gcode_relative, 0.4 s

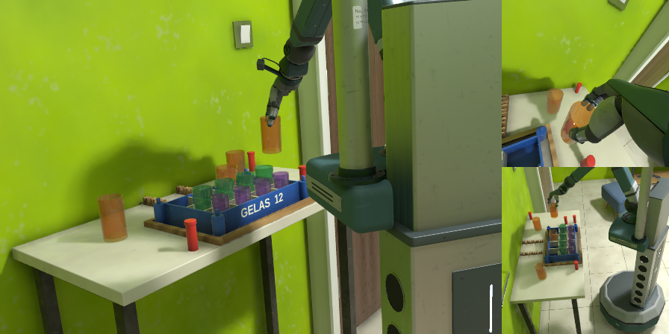R 613 141 200, 8 33 -94, 97 -23 1, 50, tips 15 14 124, 21 79 126, 4 79 126. Base. Camera -848 504 411, 96 -19 -22, -22 -97 -8

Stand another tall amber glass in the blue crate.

G91 G1 X-47.5 Y71.1 Z1.2 A-0.1 B0.0 C8.2 S35.0
